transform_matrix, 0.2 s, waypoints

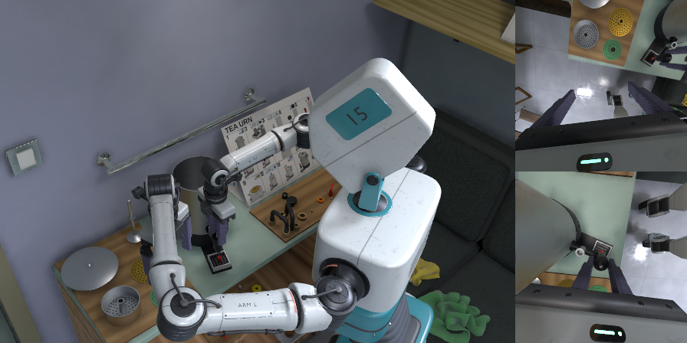R 511 -18 130, 0 0 -100, -92 39 0, 35. L 478 240 291, 0 0 -100, 0 -100 0, 128. Base. Camera -160 923 1384, 37 -66 -65, -86 -51 1
right matrix: -0.387 -0.922 0.002 0.511 -0.922 0.387 -0.003 -0.018 0.002 -0.003 -1.000 0.130; gripper: 0.035
left matrix: 1.000 0.000 0.001 0.478 0.000 -1.000 0.000 0.240 0.001 0.000 -1.000 0.291; gripper: 0.128
base: 0.000 0.000 0.000

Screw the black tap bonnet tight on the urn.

right matrix: -0.769 -0.639 0.000 0.512 -0.639 0.769 -0.003 -0.019 0.002 -0.003 -1.000 0.131; gripper: 0.024
left matrix: 1.000 0.001 0.001 0.478 0.001 -1.000 0.000 0.240 0.001 0.000 -1.000 0.291
